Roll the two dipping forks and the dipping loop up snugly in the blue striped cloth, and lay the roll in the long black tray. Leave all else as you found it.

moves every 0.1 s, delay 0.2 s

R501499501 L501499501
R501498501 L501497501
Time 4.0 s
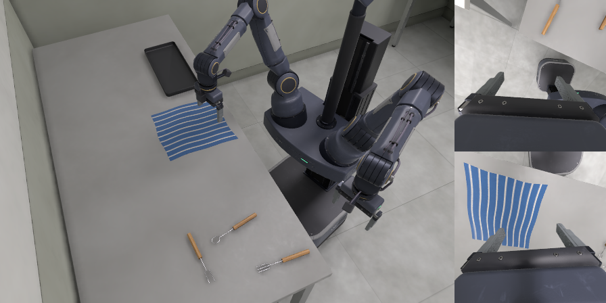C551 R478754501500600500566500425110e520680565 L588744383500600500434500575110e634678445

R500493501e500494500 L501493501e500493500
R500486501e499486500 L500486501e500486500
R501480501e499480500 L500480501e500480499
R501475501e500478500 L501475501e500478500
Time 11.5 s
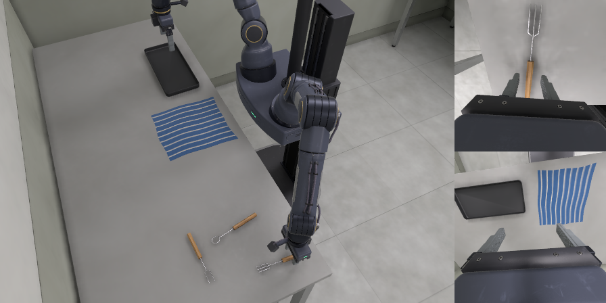C551 R436716563500600500538500408110e496642611 L547793370500600500467500594045e556673420

L500503501500500500496
L500503501500500500460
L500503501500500500462
hold
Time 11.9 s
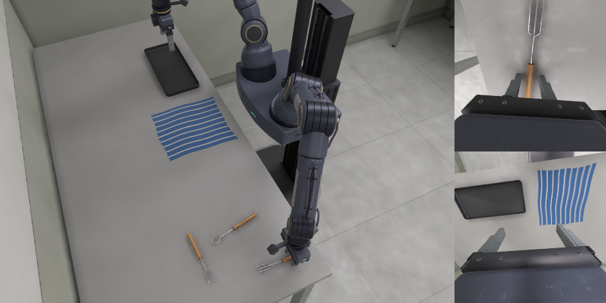C551 R436716564500600500538500408110e496642611 L547796370500600500467500594031e556676418

hold
hold
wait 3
R498499507500486500500 L501485501
R495499514500471500500 L500468503
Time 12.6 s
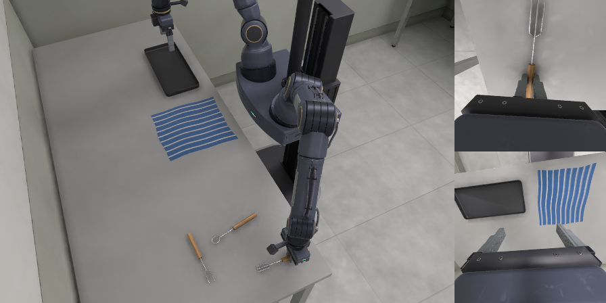C551 R436716564500600500538500408110e496642611 L547796370500600500467500594013e555676418

R494499519500464500500 L496461509500498500500
R494500519500464501500 L491468518500496500500
R494500518500465501500 L484480530500492500500
R494500517500464500500 L478490539500488500500
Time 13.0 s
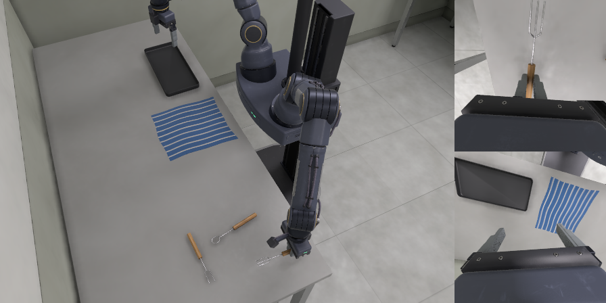C551 R434716569500600500571500430110e497642612 L546784372500600500465500594013e556669423

R493500518500464500500 L475496546500486500500
R493500518500465500500 L474498548500485500500
R494499517500465500500 L474498548500485500500
R494499517500464500500 L474499549501486500500
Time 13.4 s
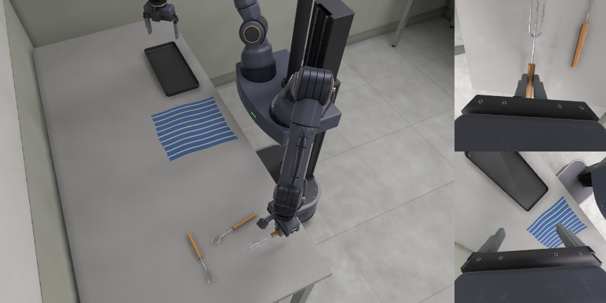C551 R430716576500600500597500475110e498643613 L536780389500600499449501586013e552659432

R494500517500464501500 L474499548501486501500
R495500517500466501500 L474499549500486501500
R497499511500479500500 L474499548500486500500
R499499504500492500500 L474499549501485500500
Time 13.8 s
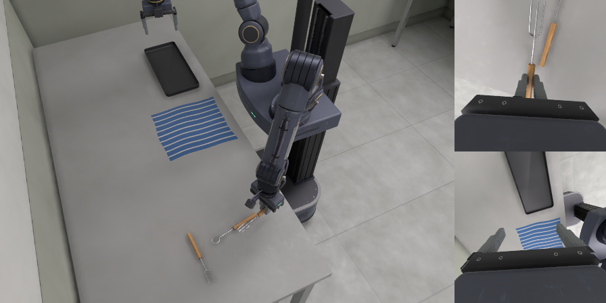C551 R428716583500600500596500526110e498643614 L525780409500600500432500573013e545653440

L474500549501485500500
L475499548500486500500
L474499548500486500500
L473499548500485500500
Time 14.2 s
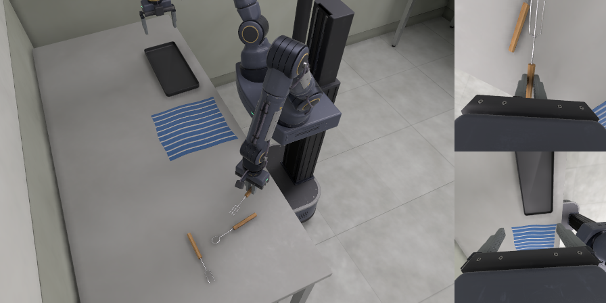C551 R427716584500600500592500539110e498643615 L514780430500600500418500558013e536649450

L473500549501485500500
L474499549501486501500
L474499548500486501500
L474499548500486500500
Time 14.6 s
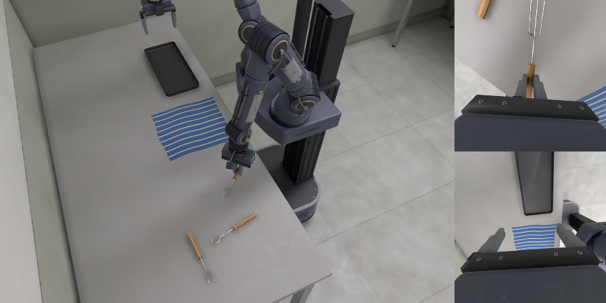C551 R427716585500600500592500538110e498643615 L503780450501600500408501539013e525647463

L474499549501485500500
L474499548501485501500
L475499547500486501500
L475499547500486500500
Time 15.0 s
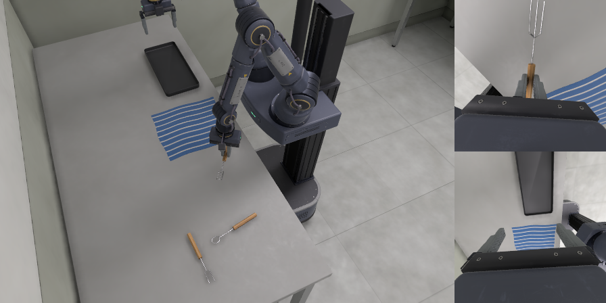C551 R427716585500600500592500538110e498643615 L491780471500600500402500518013e516648481

L474499548501486500500
L474500547501486501500
L474500547501486501500
L474499547500486500500
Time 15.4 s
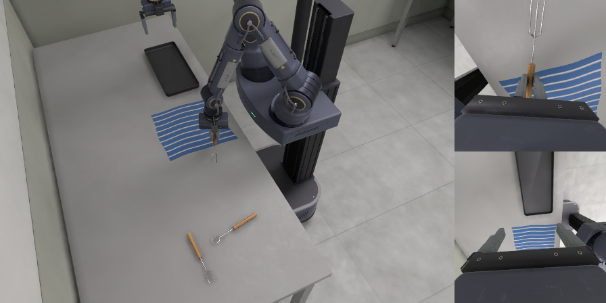C551 R427716585500600500592500538110e498643615 L480780491500600500400500497013e513650501

L474499547500486500500
L475499547500486501500
L474499548501486501500
L477499543501487501500
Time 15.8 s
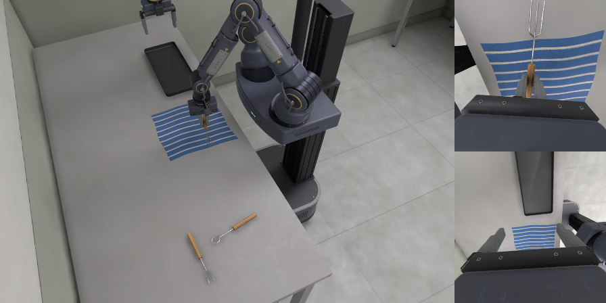C551 R427716585500600500592500538110e498643615 L469780511500600499403500477013e512656519

L486499527501491500500
L495499510
R502499499
hold
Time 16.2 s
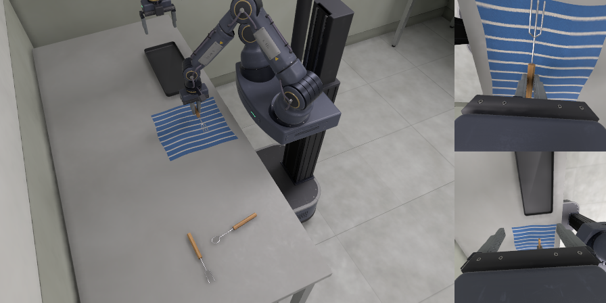C551 R427716585500600499592500538110e498643615 L461780526500600500408500462013e513662532

hold
hold
R502499500 L502499499
R503498500 L503500498
L502500498
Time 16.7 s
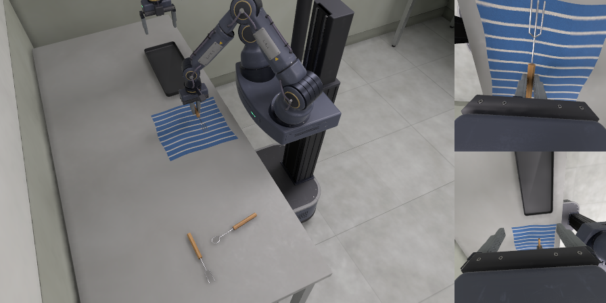C551 R427716585500600499592500538110e498643615 L461779526500600500408500462013e513662532

R502499499
hold
hold
L501513499
L501526499
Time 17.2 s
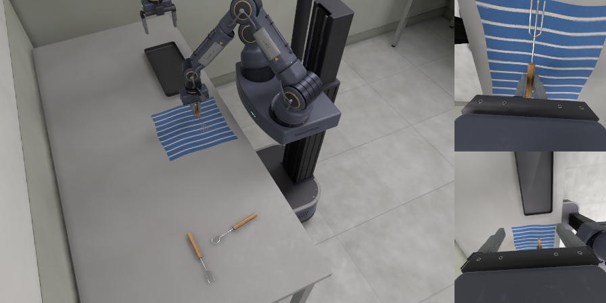C551 R427716585500600499592500538110e499643615 L461780526500600500408500462013e513662531

L501529499
L501523499
L501519499500500501500
L501516500500500501510
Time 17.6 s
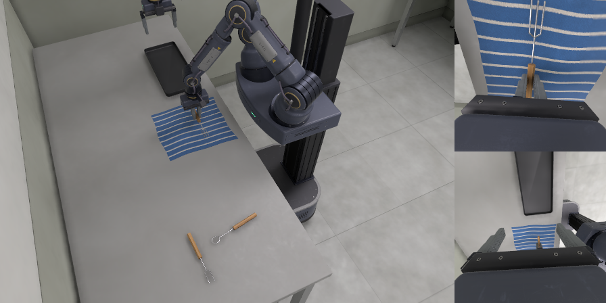C551 R427716585500600499592500538110e499643615 L461788526500600500408500462013e508667532

L501509500500500500507
L501503499500500500500
hold
hold
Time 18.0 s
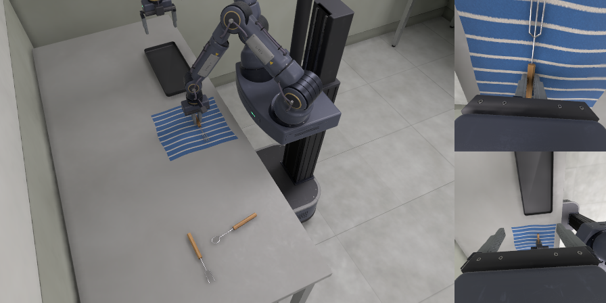C551 R427716585500600499592500538110e499643615 L461795526500600500408500462017e505672532

hold
hold
hold
L502481499
L502465497
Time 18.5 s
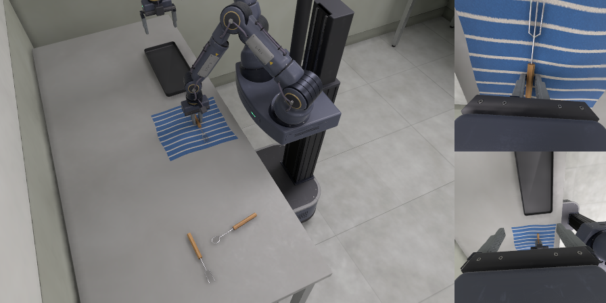C551 R427716585500600499592500538110e499643615 L461795526500600500408500462020e505671532

L501464487
L501476474500500500504
L501486460500499500500
L501493451500499500506
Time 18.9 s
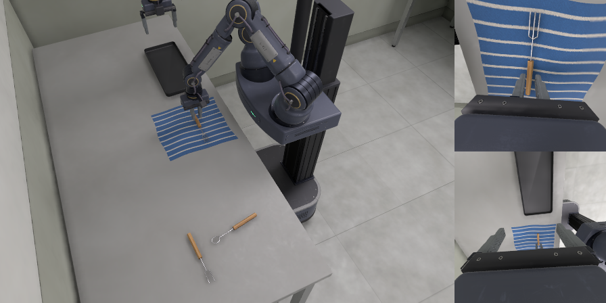C551 R427716585500600499592500538110e499643615 L461784524500600500408500462020e510664530

L501497447
L502497444500499500507
L502498445
L501498445499499500503
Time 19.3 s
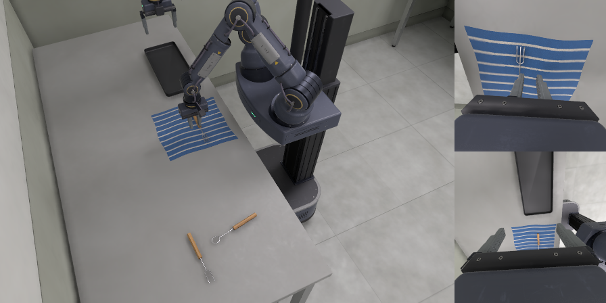C551 R427716585500600499592500538110e499643615 L461781504500600500408500461026e507660518

L501498445499499500500
L501497446500499500500
L501498446500499500500
L501498445500499500504
